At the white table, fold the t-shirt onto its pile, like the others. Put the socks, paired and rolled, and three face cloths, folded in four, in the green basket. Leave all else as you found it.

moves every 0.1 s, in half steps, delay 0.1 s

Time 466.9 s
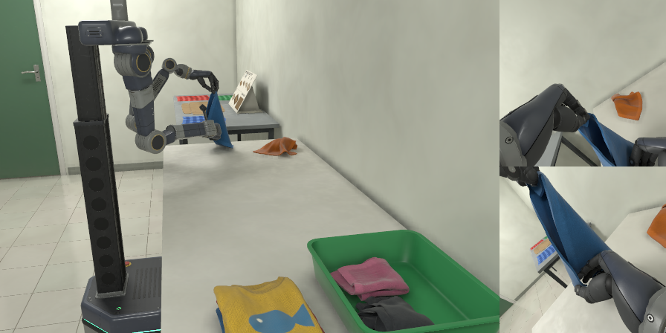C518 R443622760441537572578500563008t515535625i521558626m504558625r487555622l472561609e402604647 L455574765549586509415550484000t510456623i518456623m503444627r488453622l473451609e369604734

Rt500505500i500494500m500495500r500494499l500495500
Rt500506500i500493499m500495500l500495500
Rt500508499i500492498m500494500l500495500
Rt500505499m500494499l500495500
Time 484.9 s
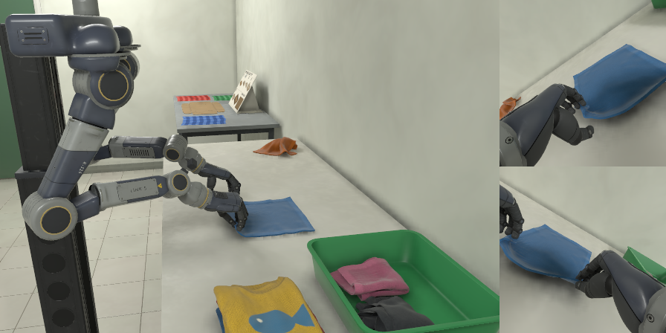C518 R487636531525593527592469522000t516542625i521554627m504552626r487548621l472549609e391595459 L477637578519598498406518470045t515481624i521423624m504421624r488426622l472424609e364596582

L496476507502518504500i500501501m500503501
L496474507502520504500i500502501m500504501
L496476507502518504500i500503501
L495486504502510501500i500503500m500503500
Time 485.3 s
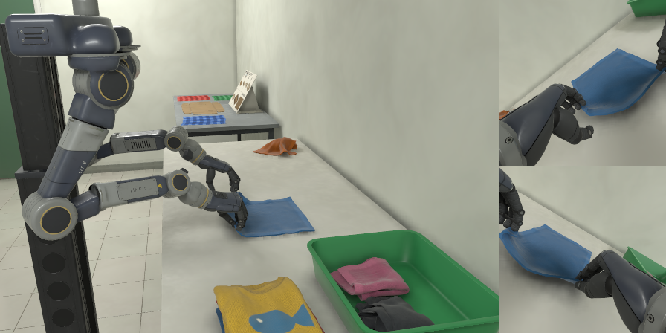C518 R487636531525593527592469522000t516542625i521554627m504552626r487548621l472549609e391595459 L476631579516599496402515486043t515481624i521421625m504423625r488426622l472423609e365597585

L497496501500504500500i500503500
Li499503500
hold
hold
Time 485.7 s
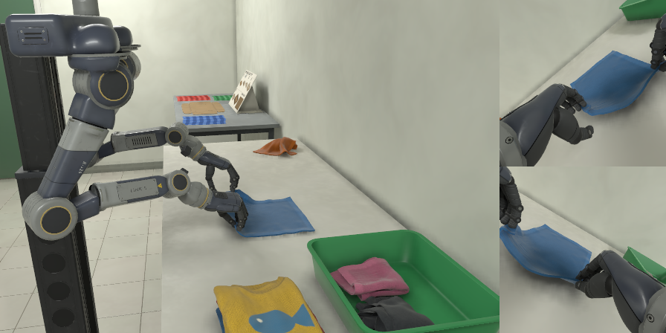C518 R487636531525593527592469522000t516542625i521554627m504552626r487548621l472549609e391595459 L475629580515599496401514491040t515481624i521424625m504426625r488426622l472423609e366597585

Lm500499500
L494502506502504501500t500499500i500502500m500501500r500506500l500507500
L487506513502510504500t501492499i500505499m500502499
L482510517502516504500t500497500i500504500m500503500r500502500l501503500
L479510518502518504500t500495499i500504499r500503500l501502500
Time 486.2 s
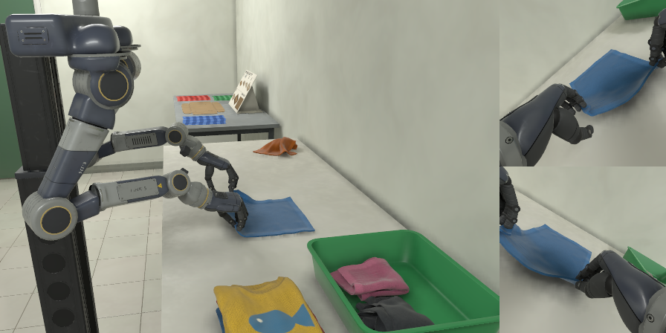C518 R487636531525593527592469522000t516542625i521554627m504552626r487548621l472549609e391595459 L474630581513599496401513495036t515479624i521427625m504428625r488430622l472429609e365597585

L477510521503516507500t501487497i500508498m500504499r500503500l500503500
L472510525503516507500t500498500i500502500m500501500l500503500
L467508529506516506500t501492499i500504500m500503500r500503500l500503500
L466508531506516506500t499507502i500496501m500499501r500496500l500496500
